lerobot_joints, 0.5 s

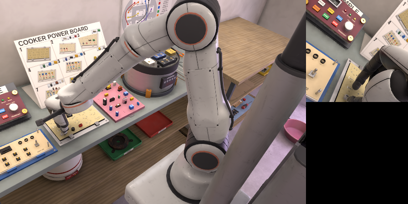R joints -31 14 129 -86 28 96, 550 199 41, 3 -9 -100, 100 -6 4, 5, tips 21 47 177, 22 86 178, 9 61 105, -14 57 94, -30 56 84. Torso joints 471. Base. Camera -111 488 780, 49 -60 -64, -69 -71 15
{"j1.pos": -30.8, "j2.pos": 14.1, "j3.pos": 128.7, "j4.pos": -86.0, "j5.pos": 28.5, "j6.pos": 95.9, "grip.pos": 4, "thumb_x.pos": 21.3, "thumb_y.pos": 47.0, "thumb_z.pos": 176.9, "index_x.pos": 22.2, "index_y.pos": 85.9, "index_z.pos": 178.4, "middle_x.pos": 9.1, "middle_y.pos": 61.4, "middle_z.pos": 105.3, "ring_x.pos": -14.3, "ring_y.pos": 56.8, "ring_z.pos": 93.6, "little_x.pos": -30.3, "little_y.pos": 55.8, "little_z.pos": 84.0, "t1.pos": 471.4, "forward.pos": 0.0, "left.pos": 0.0, "turn_left.pos": 0.0}

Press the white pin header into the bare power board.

{"j1.pos": -30.1, "j2.pos": 15.8, "j3.pos": 127.5, "j4.pos": -87.5, "j5.pos": 28.0, "j6.pos": 97.3, "grip.pos": 4, "thumb_x.pos": 21.4, "thumb_y.pos": 46.5, "thumb_z.pos": 176.9, "index_x.pos": 22.0, "index_y.pos": 86.0, "index_z.pos": 178.4, "middle_x.pos": 9.0, "middle_y.pos": 61.3, "middle_z.pos": 104.9, "ring_x.pos": -14.3, "ring_y.pos": 56.6, "ring_z.pos": 93.6, "little_x.pos": -30.3, "little_y.pos": 55.8, "little_z.pos": 85.0, "t1.pos": 471.4, "forward.pos": 0.0, "left.pos": 0.0, "turn_left.pos": 0.0}
